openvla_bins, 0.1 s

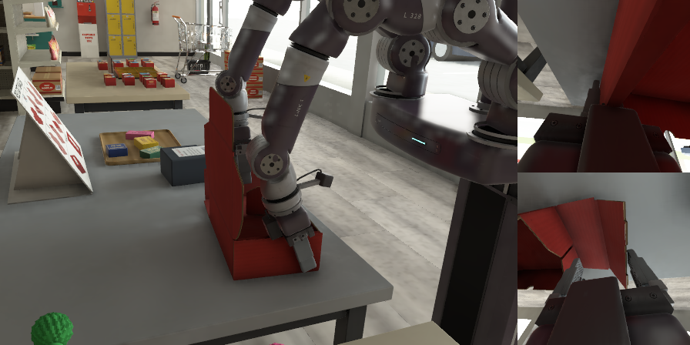R -45 6 1144, 9 97 22, -27 -19 94, 84. L 86 163 867, 32 85 42, -26 -35 90, 17. Base. Camera 472, 4 -94 -34

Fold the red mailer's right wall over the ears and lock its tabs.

126 127 130 129 128 128 119 128 128 128 128 128 128 46 128 128 128
